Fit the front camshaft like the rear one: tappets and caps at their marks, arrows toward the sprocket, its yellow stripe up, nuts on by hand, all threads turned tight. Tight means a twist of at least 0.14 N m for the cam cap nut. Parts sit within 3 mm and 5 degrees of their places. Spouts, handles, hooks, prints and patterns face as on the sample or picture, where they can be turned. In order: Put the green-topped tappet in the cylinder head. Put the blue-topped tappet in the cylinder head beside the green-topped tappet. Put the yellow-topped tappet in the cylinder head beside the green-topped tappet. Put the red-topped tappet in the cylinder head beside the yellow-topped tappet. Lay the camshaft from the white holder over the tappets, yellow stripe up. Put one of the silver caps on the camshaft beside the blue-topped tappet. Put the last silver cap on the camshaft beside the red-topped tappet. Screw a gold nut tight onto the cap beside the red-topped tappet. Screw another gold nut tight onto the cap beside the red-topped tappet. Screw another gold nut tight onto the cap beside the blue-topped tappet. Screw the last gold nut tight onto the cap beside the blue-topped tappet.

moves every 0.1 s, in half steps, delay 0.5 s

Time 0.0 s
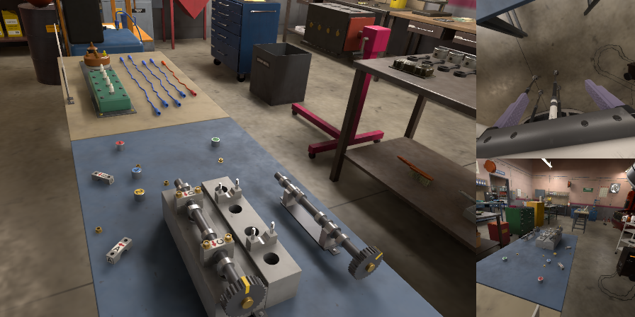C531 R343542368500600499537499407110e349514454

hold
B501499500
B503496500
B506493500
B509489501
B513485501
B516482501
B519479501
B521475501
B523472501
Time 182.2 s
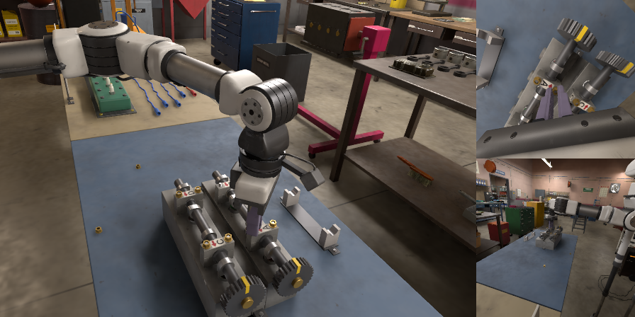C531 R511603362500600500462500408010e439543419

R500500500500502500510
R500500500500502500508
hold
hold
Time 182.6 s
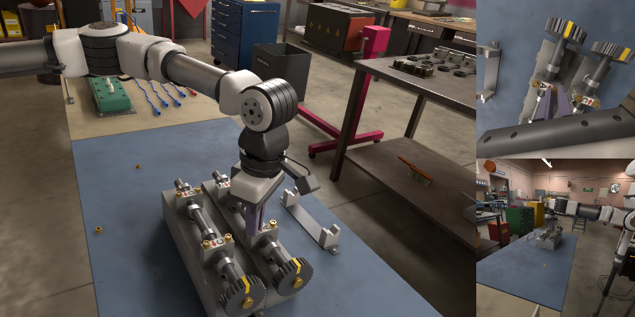C531 R511603362500600500450500414010e439543419

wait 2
R500500500500482500500
R500500500500448500500
R500500500500420500500
R500500500500400500500
R500500500500398500500
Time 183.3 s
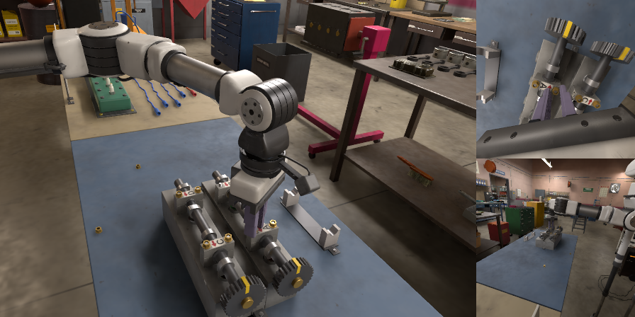C531 R511603362500600500449500414018e439543419

R500500500500406500500
R500500500500432500500
R500500500500468500500
hold
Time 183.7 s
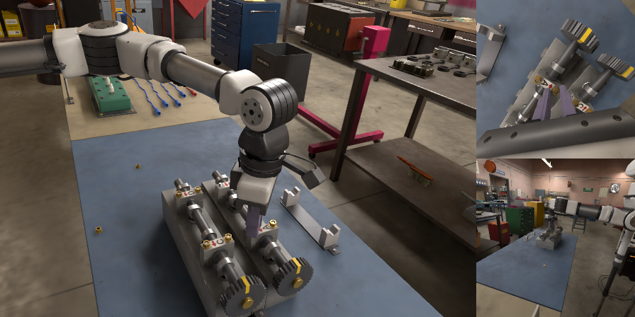C531 R511603362500600500491500400018e439542419

hold
R500500500500500500482
hold
hold
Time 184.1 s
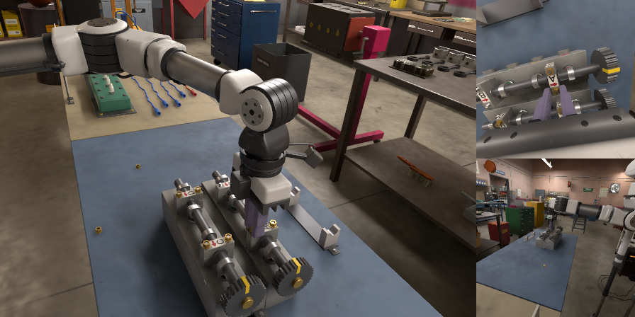C531 R511603362500600500548500412018e439542418

hold
R500500500500506500500
R500500500500524500500
R500500500500540500500
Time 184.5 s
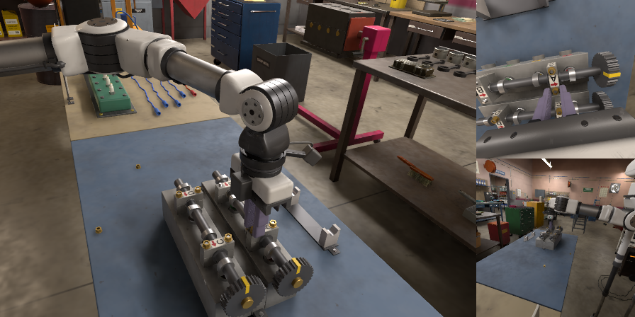C531 R511603363500600500549500413011e439542418

R499500499500532500500
hold
hold
hold
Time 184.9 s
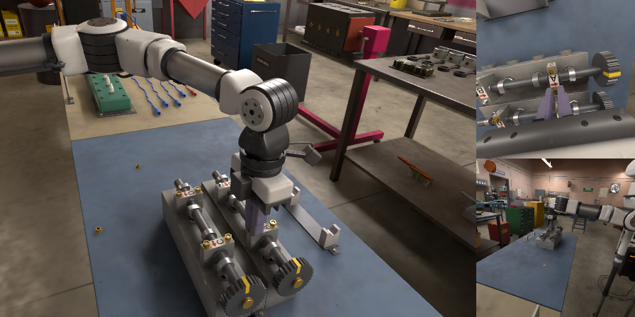C531 R511603363500600500544500410010e439542418

hold
R500500500500504500521
hold
hold
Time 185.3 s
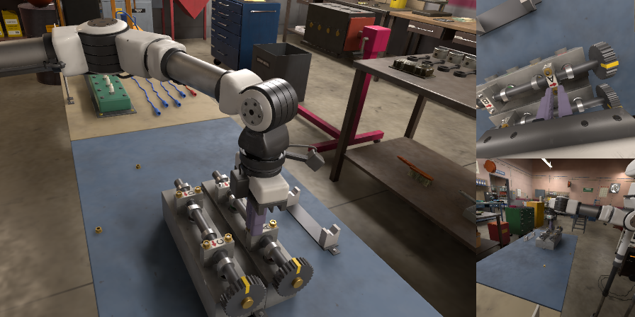C531 R511603363501600500532500405010e439542419

hold
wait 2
R499490501
R499472501
R483464520500484500500
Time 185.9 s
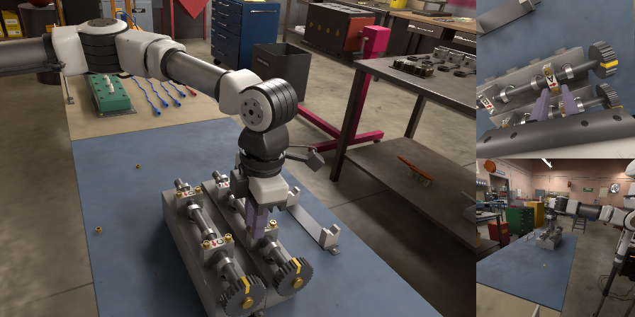C531 R511603362501600500531500405031e439542418

R459472550500458500500
R441486572500440500500
R432492580500434500500
R431496581500432500500
R429496583500432503500
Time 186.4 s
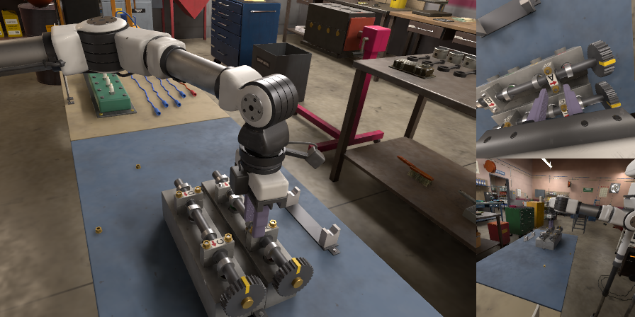C531 R510600363500600500532500405031e437539420

R429498583500432503500
R431500581500432500500
R431506581500432500500e419496562
R431512581500432500500
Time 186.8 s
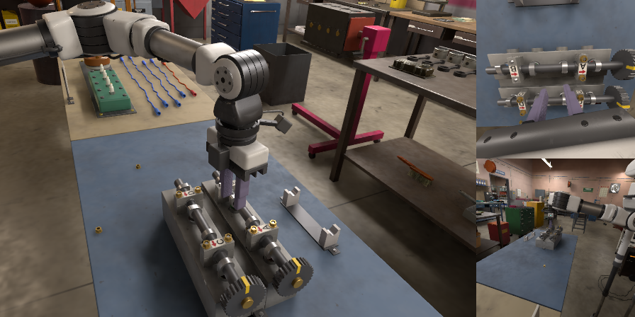C531 R498596378501600500569499428031e425535439

R432520580499432501500
R434528579500434503500
R434534579501434501500
R435540577500436500500
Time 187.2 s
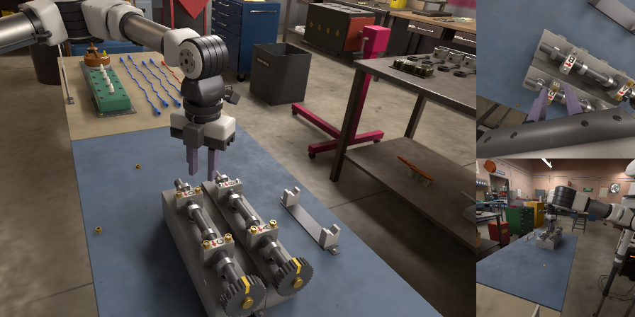C531 R482596396501600500596499471031e408533453

R437544573500438500500
R438546572500438500500
R437546573501438501500
R437546573501440501500
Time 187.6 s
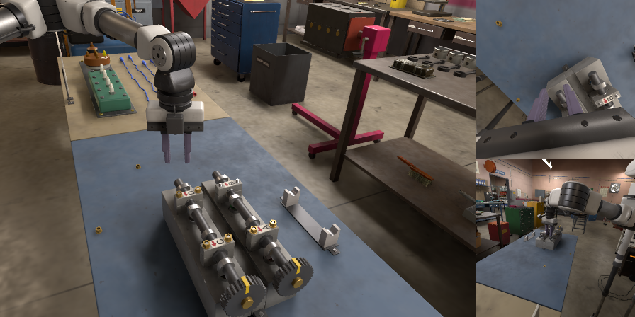C531 R468601414500600500598500522031e389533463

R440546571500440500500
R441544569500442500500
R452538560500452500500
R465526542500466500500
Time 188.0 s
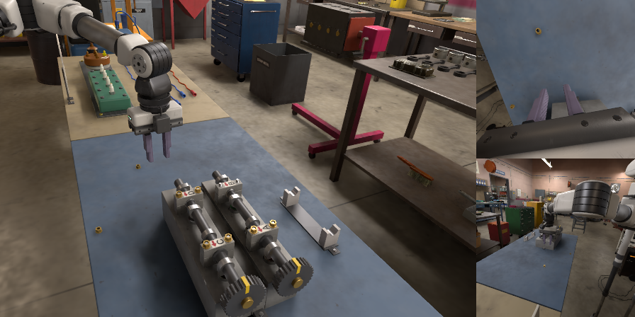C531 R454611431500600500577500564031e371535469

R479516524500480500500
R491506511
R497502503501498501500
hold
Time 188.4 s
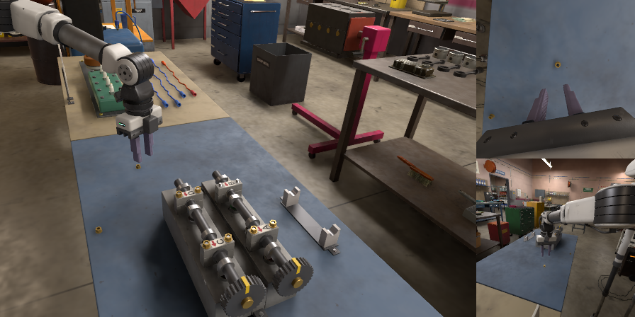C531 R441621446500600500542500591031e356538470

R501500499500500500500
hold
hold
hold
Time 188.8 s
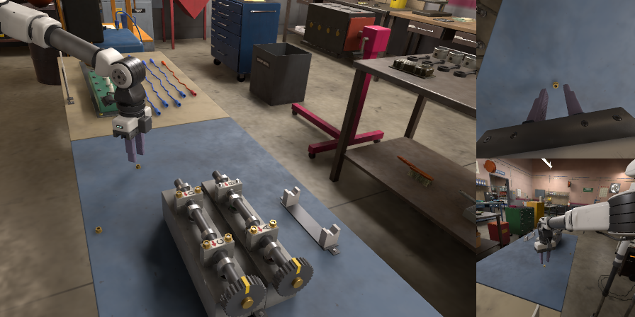C531 R437623451500600500530500595031e352539470

R501498499
hold
R500500500
hold
R500502500
R500510500
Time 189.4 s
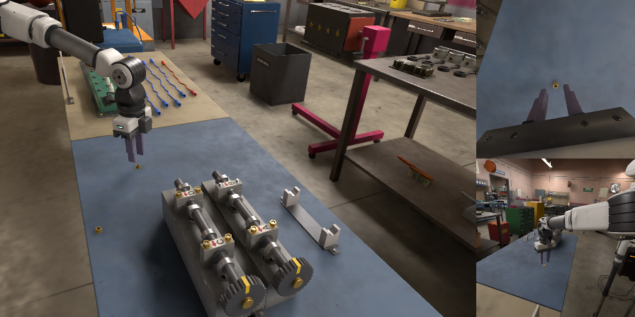C531 R438623450500600500530500596031e353539470

R500520500
R500528500500498500500
R503528500
R501522499
R500516500
R500508500
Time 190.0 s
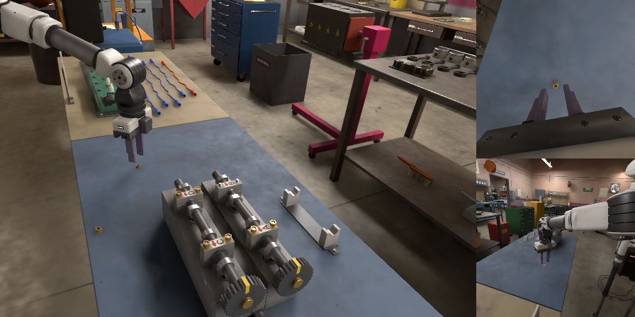C531 R438625450500600500530500596031e353540470

hold
hold
hold
R500500500500500500469
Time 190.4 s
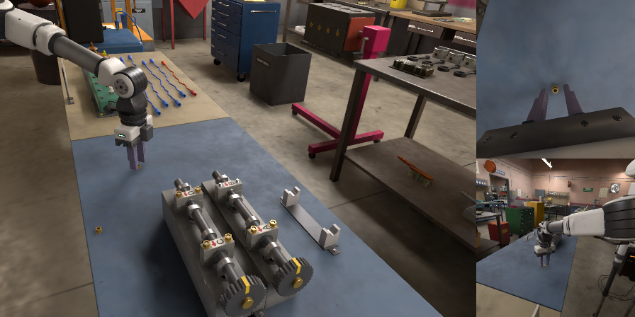C531 R438630450500600500529500596031e354543471

hold
hold
hold
hold
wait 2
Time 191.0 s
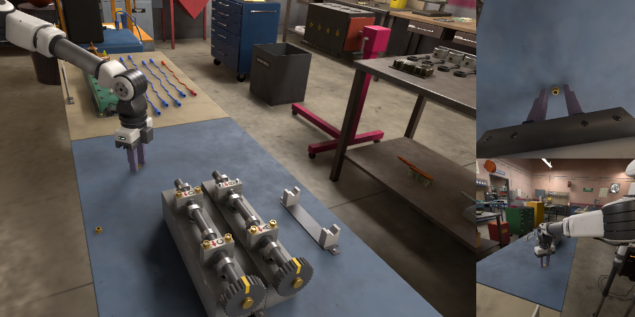C531 R438631450500600500529500596031e354543471

hold
R500490500
R501472499
R515458487500484500500e510488499
